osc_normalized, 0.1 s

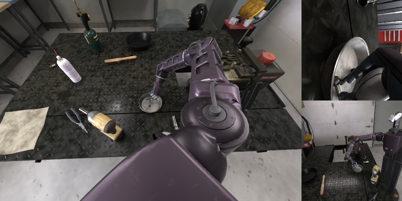R 376 -323 35, 38 46 -80, -86 50 -11, 8, tips 13 24 104, 13 54 105, 5 37 63, -8 34 56, -18 33 50. Base. Head -44 59. Camera 100 -50 636, 37 -35 -86, -69 -72 0

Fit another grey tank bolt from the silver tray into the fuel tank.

[0.000, -0.002, -0.030, -0.013, -0.006, 0.009, 0.79, 0.000, 0.000, 0.000, 0.000, 0.000, 0.000, 0.000, 0.000, 0.000, 0.000, 0.000, 0.000, 0.000, 0.000, 0.000, 0.000, 0.000, 0.000, 0.000, 0.000]
